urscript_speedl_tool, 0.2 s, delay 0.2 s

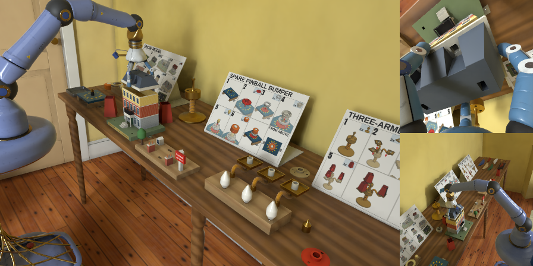R -269 481 1504, 1 100 0, 35 0 94, 114, tips 0 -69 148, 55 29 148, -57 30 148. Base. Camera 701, 2 44 90, 100 -4 0

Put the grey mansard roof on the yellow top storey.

speedl(in_tool([0.002, -0.003, 0.024, 0.00, 0.00, 0.00]), a=5)
rq_move(77)
set_thumb([0.000, 0.000, 0.000])
set_index([0.000, 0.000, 0.000])
set_middle([0.000, 0.000, 0.000])
set_base([0.000, 0.000, 0.00])
